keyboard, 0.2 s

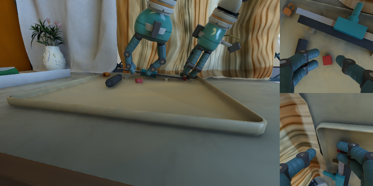R 161 41 420, -28 83 48, -30 40 -87, 36, tips 0 -27 146, 12 26 146, -12 26 146. L 2 32 363, -27 88 38, 96 24 11, 30, tips 0 26 146, 12 -20 146, -12 -22 147. Base. Head 0 16. Camera 78, 0 28 96, 100 0 0

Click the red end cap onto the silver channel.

R> index 0 1 1 L> r17 w1 k1 e1 index 0 -2 -1 middle 0 -1 0
